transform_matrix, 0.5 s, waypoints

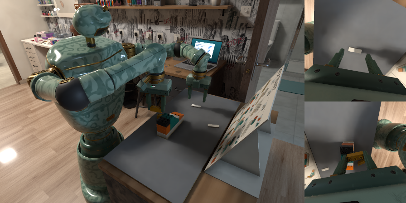R 490 -19 144, -1 -1 -100, -96 -27 1, 47. L 541 270 61, 0 0 -100, 99 13 0, 66. Base. Camera 856 -522 544, -52 68 -51, 81 59 -5
right matrix: 0.266 -0.964 -0.008 0.490 -0.964 -0.266 -0.006 -0.019 0.003 0.010 -1.000 0.144; gripper: 0.047
left matrix: -0.127 0.992 -0.005 0.541 0.992 0.127 0.001 0.270 0.001 -0.004 -1.000 0.061; gripper: 0.066
base: 0.000 0.000 0.000

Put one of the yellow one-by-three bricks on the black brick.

right matrix: 0.020 -1.000 -0.002 0.522 -1.000 -0.020 -0.001 -0.024 0.001 0.002 -1.000 0.125; gripper: 0.037
left matrix: -0.127 0.992 -0.005 0.541 0.992 0.127 0.000 0.270 0.001 -0.005 -1.000 0.061
